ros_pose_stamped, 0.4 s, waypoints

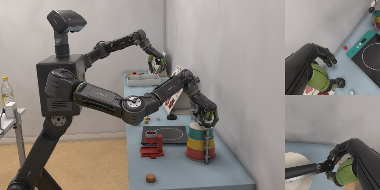R 653 -192 192, 0 1 -100, 83 -56 -1, 20, tips 13 30 124, 24 66 125, 6 63 124, -10 40 60, -21 39 54. L 486 308 341, 0 1 -100, -94 34 0, 35, tips 15 -22 125, 24 -71 125, 6 -71 125, -10 -41 66, -21 -39 59. Base. Camera 310 -1429 664, 5 96 -26, 100 -6 -3
right_pose: {position: {x: 0.6534, y: -0.1920, z: 0.1916}, orientation: {x: -0.884, y: -0.467, z: -0.001, w: 0.005}}
right_gripper: {position: 0.0201}
right_thumb: {thumb_x: 0.0128, thumb_y: 0.0295, thumb_z: 0.1236}
right_index: {index_x: 0.0240, index_y: 0.0663, index_z: 0.1249}
right_middle: {middle_x: 0.0057, middle_y: 0.0629, middle_z: 0.1243}
right_ring: {ring_x: -0.0097, ring_y: 0.0397, ring_z: 0.0599}
right_little: {little_x: -0.0212, little_y: 0.0394, little_z: 0.0540}
left_pose: {position: {x: 0.4855, y: 0.3075, z: 0.3413}, orientation: {x: -0.575, y: 0.818, z: 0.004, w: 0.004}}
left_gripper: {position: 0.0346}
left_thumb: {thumb_x: 0.0153, thumb_y: -0.0217, thumb_z: 0.1246}
left_index: {index_x: 0.0241, index_y: -0.0713, index_z: 0.1250}
left_middle: {middle_x: 0.0062, middle_y: -0.0712, middle_z: 0.1252}
left_ring: {ring_x: -0.0097, ring_y: -0.0405, ring_z: 0.0657}
left_little: {little_x: -0.0215, little_y: -0.0389, little_z: 0.0595}
base: {forward: 0.0000, left: 0.0000, turn_left: 0.000}

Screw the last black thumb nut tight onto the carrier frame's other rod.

right_pose: {position: {x: 0.6536, y: -0.1897, z: 0.1904}, orientation: {x: -0.960, y: -0.281, z: 0.001, w: 0.000}}
right_gripper: {position: 0.0274}
right_thumb: {thumb_x: 0.0134, thumb_y: 0.0275, thumb_z: 0.1237}
right_index: {index_x: 0.0247, index_y: 0.0700, index_z: 0.1250}
right_middle: {middle_x: 0.0061, middle_y: 0.0680, middle_z: 0.1245}
right_ring: {ring_x: -0.0097, ring_y: 0.0397, ring_z: 0.0612}
right_little: {little_x: -0.0211, little_y: 0.0393, little_z: 0.0546}
left_pose: {position: {x: 0.4863, y: 0.3084, z: 0.3407}, orientation: {x: -0.575, y: 0.818, z: 0.004, w: 0.004}}
left_gripper: {position: 0.0345}
left_thumb: {thumb_x: 0.0151, thumb_y: -0.0211, thumb_z: 0.1246}
left_index: {index_x: 0.0242, index_y: -0.0705, index_z: 0.1252}
left_ring: {ring_x: -0.0098, ring_y: -0.0404, ring_z: 0.0659}
left_little: {little_x: -0.0213, little_y: -0.0389, little_z: 0.0596}
base: {forward: 0.0001, left: 0.0000, turn_left: 0.000}
